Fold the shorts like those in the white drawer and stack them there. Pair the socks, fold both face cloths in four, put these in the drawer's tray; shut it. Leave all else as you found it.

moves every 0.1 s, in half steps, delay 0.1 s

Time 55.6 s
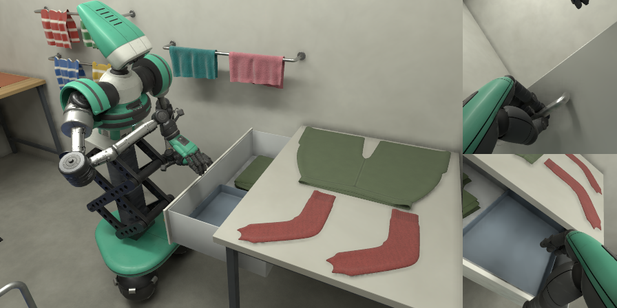C529 R457671543496599517590511457096t515488623i521606624m504606625r487607622l472604602e370646498 L469712590574556462451583527000t515457622i521449625m503455623r488451622l472443610e404681695

R501508559543502508500e506506504
R501504565548504509500e508508504
R503496569555506511500e508508506
R506488572560508515500e509508507
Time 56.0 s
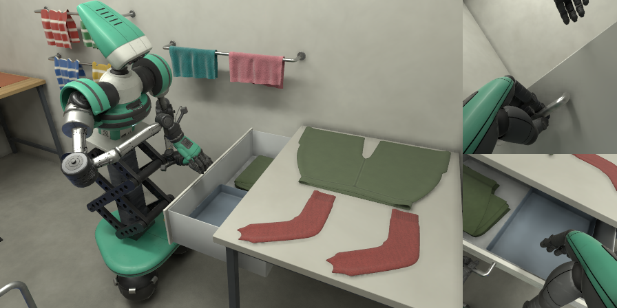C529 R458672555491590543588528461096t515488623i521606624m504606625r487607622l472604602e371647498 L469712590574556462451583527000t515457622i521449625m503455623r488451622l472443610e404681695

R508478573565510518500e511508507
R511466575570514520500e511510507
R515452569576520523500e510512509
R525438559579522526500e510510509
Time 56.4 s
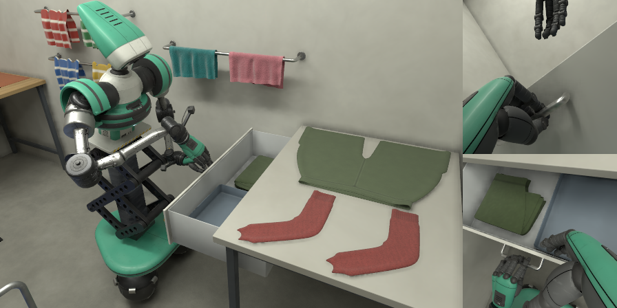C529 R460667571485558580579555475096t515488623i521606624m504606625r487607622l472604602e374649500 L469712590574556462451583527000t515457622i521449625m503455623r488451622l472443610e404681695

R533430546583526531500e512510511
R543424532586530534500e512512511
R554416515587532538500e513514513
R568412502592534540500e518514515
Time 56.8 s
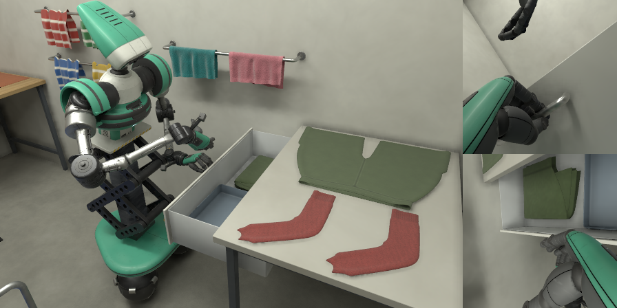C529 R468650582496499600562579503096t515488623i521606624m504606625r487607622l472604602e376651502 L469712590574556462451583527000t515457622i521449625m503455623r488451622l472443610e404681695

R582410499598536545500e528514520
R594414503599536548500e540516529
R600426514598534551500e551514537
R596450528590532553500e557512542
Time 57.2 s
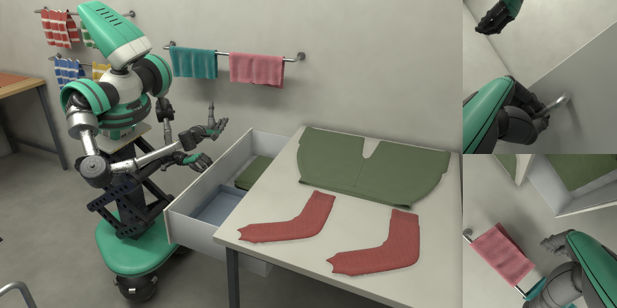C529 R488630581530439573541578548096t515488623i521606624m504606625r487607622l472604602e382654507 L469712590574556462451583527000t515457622i521449625m503455623r488451622l472443610e403681695

R590480539580530559500e558508546
R581510546573528566500e559504547
R568536555567526570500e557500550
R553564566556522576500e554498551
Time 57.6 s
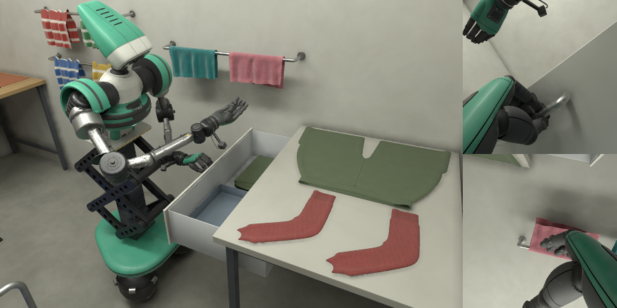C529 R510625585571432519527551582096t515488623i521606624m504606625r487607622l472604602e395656516 L469712590574556462451583527000t515457622i521449625m503455623r488451622l472443610e404681695

R534580573550522578500e552492554
R514598578541520583500e548488553
R499604566538522584500e545484550
R493602541536528585500e542478541
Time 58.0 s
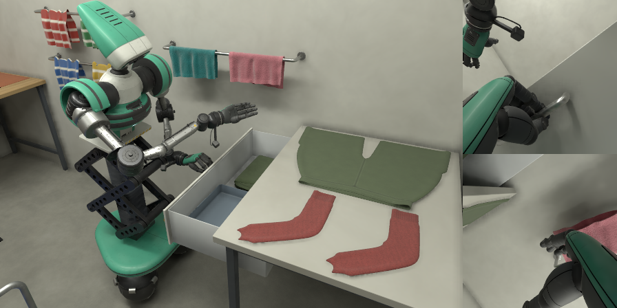C529 R520645597598482487518530594096t515488623i521606624m504606625r487607622l472604602e406655528 L469712590574556462451583527000t515457622i521449625m503455623r488451622l472443610e403681695

R492590501536534585500e536474530
R494572470536538581500e528472520
R492550452538540574500e521470512
R487534450540542567500e517472507
